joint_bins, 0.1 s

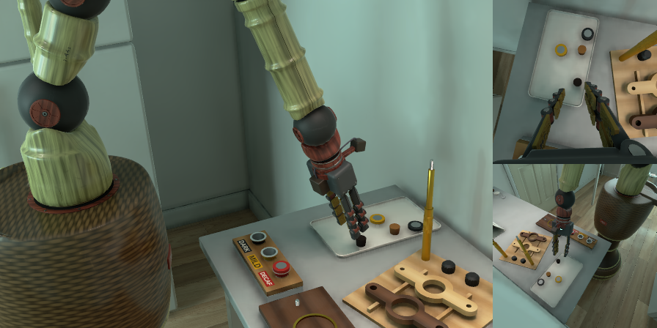R joints 2 23 36 100 68 12 81, 599 32 836, 27 18 -94, 52 -85 -1, 44. Torso joints 258. Camera 366 -1098 1584, 2 89 -46, 100 -6 -8

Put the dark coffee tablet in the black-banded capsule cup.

127 139 113 132 116 128 140 85 128
